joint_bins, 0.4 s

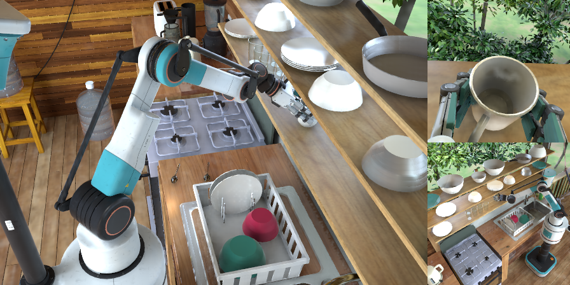R joints 52 39 125 -50 60 68, 397 -739 453, -22 -80 -56, -96 27 0, 69. Torso joints 397. Camera -783 -116 1334, 76 -17 -62, -22 -98 0

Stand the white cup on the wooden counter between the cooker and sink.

128 125 123 128 128 128 126 128
